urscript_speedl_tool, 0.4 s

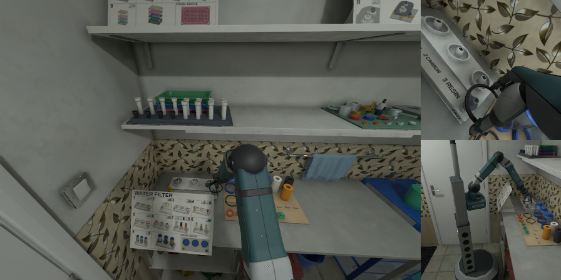R 37 728 638, 0 100 0, -14 0 99, 58, tips 15 -4 125, 15 94 127, 7 43 69. Base. Camera 847, 0 50 86, 100 0 0

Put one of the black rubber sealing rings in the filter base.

speedl(in_tool([0.200, 0.114, -0.013, -0.01, 0.00, -0.33]), a=5)
rq_move(103)
set_thumb([0.000, 0.000, 0.000])
set_index([0.000, 0.000, 0.000])
set_middle([0.000, 0.000, 0.000])
set_base([0.000, 0.000, 0.000])
